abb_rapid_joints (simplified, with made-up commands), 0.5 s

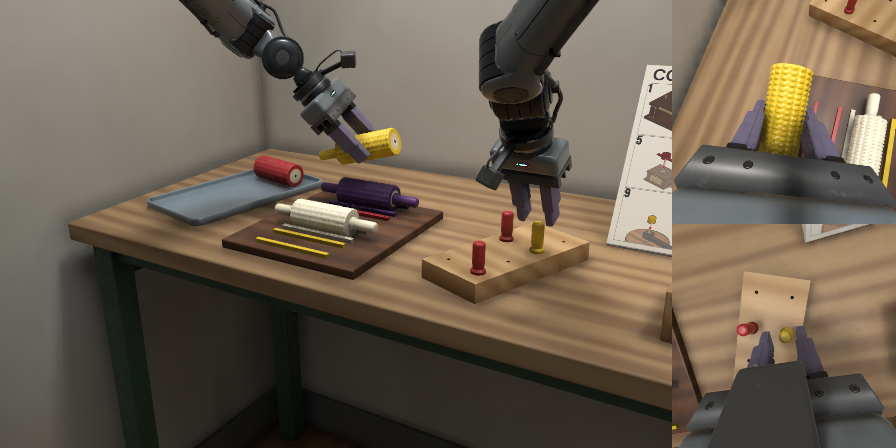R joints -32 13 -39 88 32 -31 19, 176 -137 94, 42 -2 -91, -6 -100 0, 31. L joints -24 26 -9 84 -44 -9 144, 257 201 133, 30 -60 -74, -95 -13 -27, 46. Torso joints 765. Base. Camera -809 -456 459, 77 53 -35, 55 -83 -3
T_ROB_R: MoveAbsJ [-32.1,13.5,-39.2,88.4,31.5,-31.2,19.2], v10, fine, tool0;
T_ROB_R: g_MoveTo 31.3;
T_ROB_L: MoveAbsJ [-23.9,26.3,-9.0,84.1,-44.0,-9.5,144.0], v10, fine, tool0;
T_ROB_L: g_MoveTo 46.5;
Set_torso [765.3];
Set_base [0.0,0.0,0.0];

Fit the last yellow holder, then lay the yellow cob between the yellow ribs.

T_ROB_R: MoveAbsJ [-27.9,10.6,-37.8,78.3,27.9,-27.4,22.4], v100, fine, tool0;
T_ROB_R: g_MoveTo 0.3;
T_ROB_L: MoveAbsJ [-24.0,26.3,-9.0,84.2,-44.1,-9.4,144.1], v10, fine, tool0;
T_ROB_L: g_MoveTo 36.5;
Set_base [0.0,-0.1,0.0];
